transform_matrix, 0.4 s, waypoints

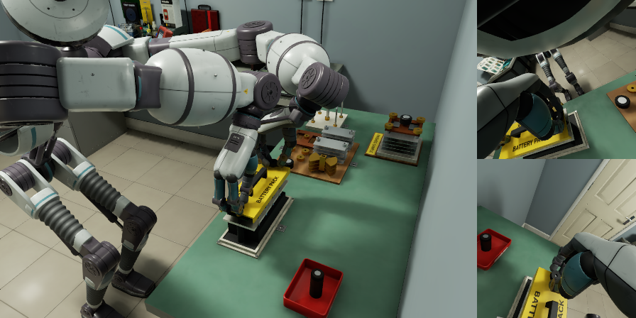R 724 -110 137, 1 0 -100, -16 -99 0, 16, tips 21 39 153, 34 75 155, 8 76 154. L 732 80 137, 1 -2 -100, 99 11 0, 17, tips 21 -39 153, 34 -77 155, 9 -76 154. Base. Camera 1040 -680 674, -40 74 -54, 89 45 -5
right matrix: 0.987 -0.159 0.008 0.724 -0.159 -0.987 0.003 -0.110 0.007 -0.005 -1.000 0.137; gripper: 0.016; thumb: 0.021 0.039 0.153; index: 0.034 0.075 0.155; middle: 0.008 0.076 0.154
left matrix: -0.111 0.994 0.005 0.732 0.994 0.111 -0.022 0.080 -0.023 0.003 -1.000 0.137; gripper: 0.017; thumb: 0.021 -0.039 0.153; index: 0.034 -0.077 0.155; middle: 0.009 -0.076 0.154
base: 0.000 0.000 0.000

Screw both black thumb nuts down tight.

right matrix: 0.946 -0.323 0.003 0.724 -0.323 -0.946 0.000 -0.110 0.003 -0.001 -1.000 0.137; gripper: 0.019; thumb: 0.021 0.038 0.153; index: 0.034 0.076 0.155; middle: 0.008 0.078 0.154
left matrix: 0.056 0.998 0.005 0.731 0.998 -0.056 0.001 0.081 0.001 0.005 -1.000 0.139; gripper: 0.021; thumb: 0.021 -0.037 0.152; index: 0.034 -0.079 0.155; middle: 0.009 -0.079 0.154
